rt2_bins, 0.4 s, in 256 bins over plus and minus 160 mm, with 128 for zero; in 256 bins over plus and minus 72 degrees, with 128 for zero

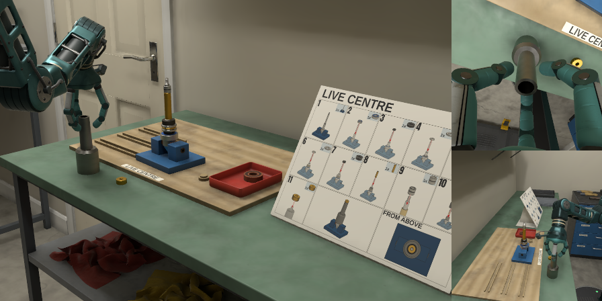R 477 194 133, 0 0 -100, -31 -95 -1, 39, tips 0 -28 152, 24 14 153, -24 14 152. Camera -484 -966 552, 76 56 -32, 59 -80 -1

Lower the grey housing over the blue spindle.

0 128 128 128 128 128 128 213 128 132 128 124 126 128 131 126 128
